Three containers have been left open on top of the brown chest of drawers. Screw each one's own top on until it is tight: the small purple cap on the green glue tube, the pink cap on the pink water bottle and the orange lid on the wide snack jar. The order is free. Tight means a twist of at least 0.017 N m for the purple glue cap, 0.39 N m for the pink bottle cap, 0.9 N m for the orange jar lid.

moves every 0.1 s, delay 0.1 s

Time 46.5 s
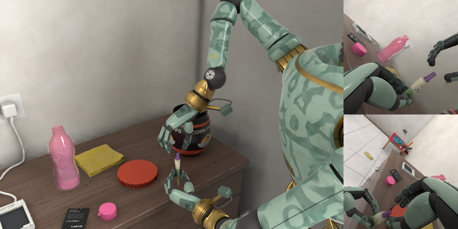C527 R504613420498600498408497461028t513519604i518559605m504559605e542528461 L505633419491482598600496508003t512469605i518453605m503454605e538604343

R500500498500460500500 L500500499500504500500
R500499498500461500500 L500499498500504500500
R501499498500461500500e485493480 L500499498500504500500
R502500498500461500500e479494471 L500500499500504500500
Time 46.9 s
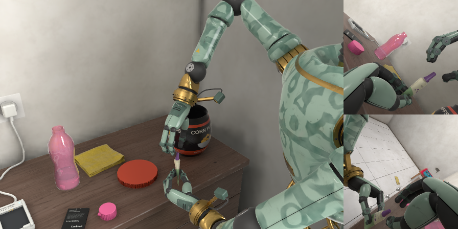C527 R504613420500600497453498412028t513519604i518559605m504559605e542528462 L504633419498483598600495501003t512469605i518453605m503454605e536602342

R501499497499461501500e477498466 L500499500500504500500
R502500498500461500500e476503463 L501499500500504500500
R503500498500461500500e476507461 L501499499500504500500
R503500498500461500500e478511462 L501499499500503500500
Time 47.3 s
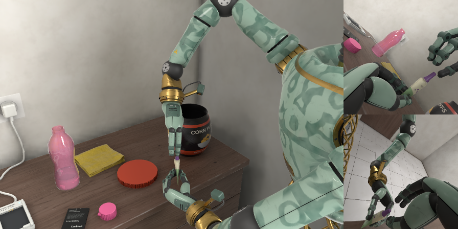C527 R504613420501600497503497400028t513519604i518559605m504559605e535528450 L504633419504483598600495496003t512469605i518453605m503454605e535602342

R503499498500465500500e481514465 L501500499500503500500
R503499498500470500500e486514469 L501500499500503500500
R502500498500475500500e489514474 L501499499500503500500
R502500499500480500500e491513479 Lt501490497
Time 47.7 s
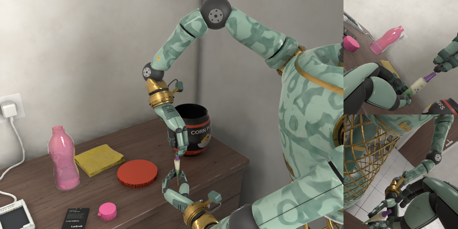C527 R504613419502600497551497414028t513519604i518559605m504559605e527532435 L504633419508483598599495491003t512469605i518453605m503454605e535601343

R502500499500486500500 L501499500501502501500
R502500499500491500500e496508491 L501499500
hold
hold
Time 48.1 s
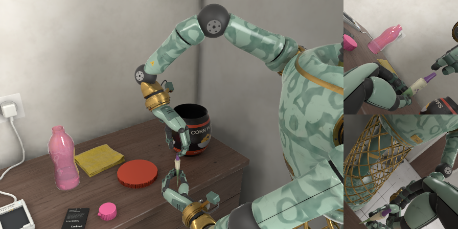C527 R504613419503600498567496426028t513519604i518559605m504559605e525535428 L504633419511482598599496488003t512469605i518453605m503453605e535601343

hold
hold
Re499502511
Re499502519
Rt500502500i500497500m500498500e499503519
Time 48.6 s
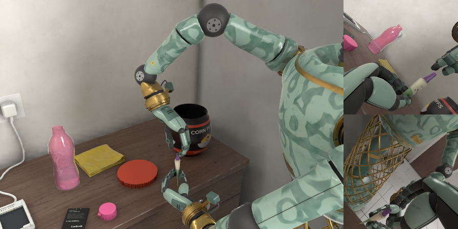C527 R504613419503600498567496426028t513519604i518559605m504559605e525535430 L504633419510482598599496489003t512469605i518453605m503453605e535601343

R498501500501500500500t500504500i500495500m500496500 L498498499
R494503501501500501500i500495500m500496500 L493497500
R491505502501500501500t500504500i500495500m500496500 L489497500
R489507502501500501500t500503500i500495500m500496500 L487496500
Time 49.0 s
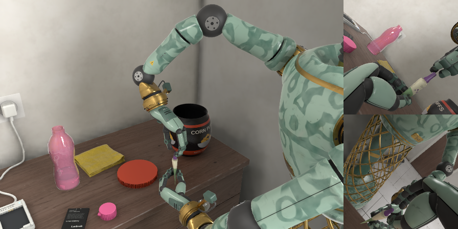C527 R502614420502600499567497426020t513523604i518554605m504556605e525536434 L502633419511482598599496489003t512469605i518453605m503453605e534600344

R489507502501500502500t500503500i500495500m500496500 L487495500
R491505502501500502500t500503500i500494500m500496500 L489495501
R495503501t500503500i500494500m500496500 L493497500
R498502500t500504500i500494500m500496500 L498498499
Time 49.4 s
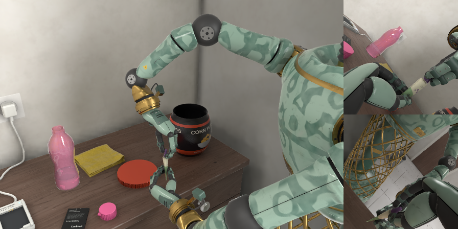C527 R497617421501600500567499426011t513526604i518548606m504551605e523541434 L496631420511482598599496488003t512469605i518453605m503453605e534599346

Rt500504500i500494499m500495500 L500499499
Rt500504500m500495500
R501499499500503500500t500504500m500495500
R501499499500506500500t499500500i500499500m500499500 L502498499500499500500
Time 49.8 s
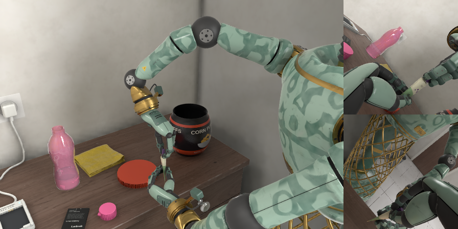C527 R496617421500600500567500425003t513530604i518543605m504546605e522542434 L495631420511482598599496489003t512469605i518453605m503453605e534599347

R502500499500511501500t500504499i499498499m500499499
R502500499501516500500t501508497i499495498m500498498 L502499498500498500500
R502499499501521500500t501511496i499493497m500497498 L502499499500498500500
R502500499500526500500i500494498 L502499499500497500500
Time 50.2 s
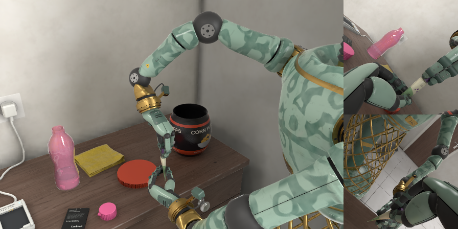C527 R496617421501600500550500414000t513531604i517542605m504546605e523540435 L495631420508482598599495491003t512469605i518453605m503454605e534599347

R502500499500531500500m500495498 L502499499500497500500
R502499499500535500500t500508497e509486513 L502499499500497500500
R501499499500537500500i499496498 L502499499500497500500
R501499498500537501500 L502499498500496500500
